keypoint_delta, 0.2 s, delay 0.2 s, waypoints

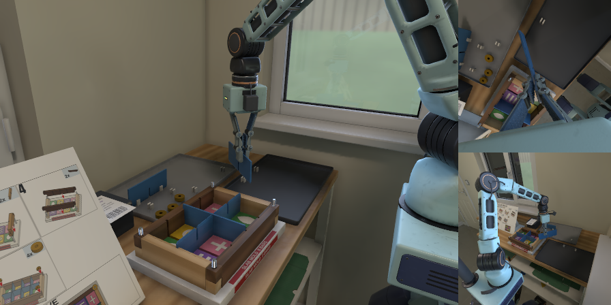R 42 297 794, 1 100 2, 94 -1 34, 3. Base. Camera 1237, 1 35 94, 100 -2 0

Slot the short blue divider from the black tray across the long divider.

R487481393507500491488500503 B500499500
